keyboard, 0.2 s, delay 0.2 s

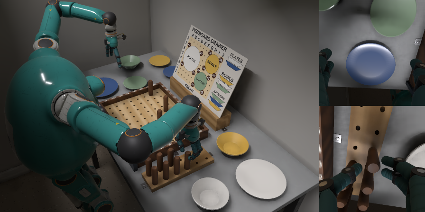R 95 859 787, -1 100 -1, 70 0 -71, 31, tips 0 -25 146, 12 24 147, -12 23 147. L -263 808 1436, 0 100 0, 50 0 -87, 126, tips 0 75 145, 12 -74 147, -12 -74 147. Base. Camera 974, -1 62 78, 100 2 0

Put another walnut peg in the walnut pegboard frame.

R> x1
